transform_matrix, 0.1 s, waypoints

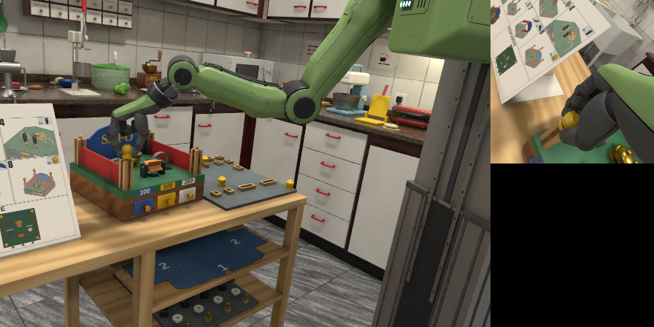R 617 -254 973, 5 1 -100, 96 -29 5, 15, tips 15 29 124, 24 57 125, 6 59 125, -11 43 56. Base. Camera 600 642 1225, -28 -92 -28, -96 25 12
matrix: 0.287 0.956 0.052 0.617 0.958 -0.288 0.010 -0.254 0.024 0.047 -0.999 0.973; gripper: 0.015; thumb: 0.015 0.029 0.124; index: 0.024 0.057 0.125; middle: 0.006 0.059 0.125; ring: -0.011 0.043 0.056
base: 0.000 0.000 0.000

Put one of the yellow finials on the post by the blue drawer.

matrix: 0.290 0.956 0.038 0.617 0.957 -0.291 0.007 -0.254 0.018 0.035 -0.999 0.969; gripper: 0.000; thumb: 0.017 0.044 0.120; index: 0.022 0.048 0.122; middle: 0.006 0.054 0.123; ring: -0.010 0.043 0.056
